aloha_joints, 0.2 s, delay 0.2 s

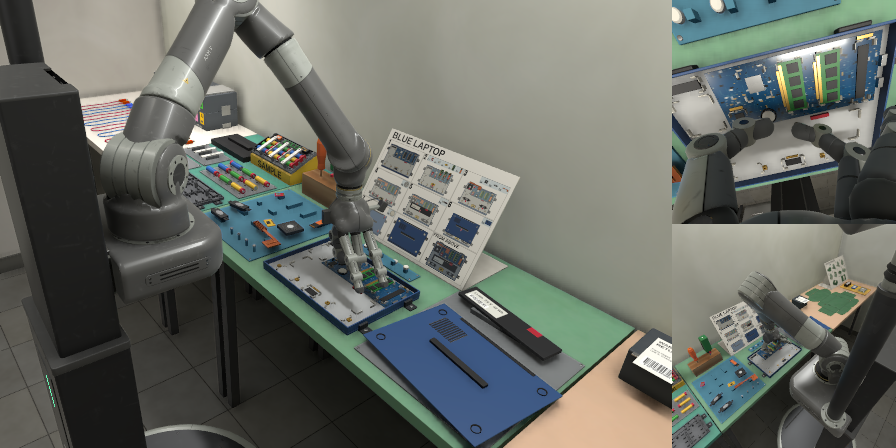R joints -38 46 -48 123 44 42 44, 496 -42 43, -1 -7 -100, -23 -97 7, 22, tips 0 -25 165, 30 125 157, 0 20 162, -30 125 156. Torso joints 783. Base. Camera -224 -868 737, 56 68 -47, 79 -61 5
[-0.667, 0.807, -0.839, 2.148, 0.771, 0.729, 0.767, 0.14, 0.000, -0.025, 0.165, 0.030, 0.125, 0.157, 0.000, 0.020, 0.162, -0.030, 0.125, 0.156, 0.783, 0.000, 0.000, 0.000]

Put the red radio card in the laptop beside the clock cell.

[-0.682, 0.799, -0.854, 2.150, 0.748, 0.741, 0.779, 0.12, 0.000, -0.022, 0.159, 0.030, 0.125, 0.156, 0.000, 0.020, 0.161, -0.030, 0.126, 0.156, 0.784, 0.000, 0.000, 0.001]
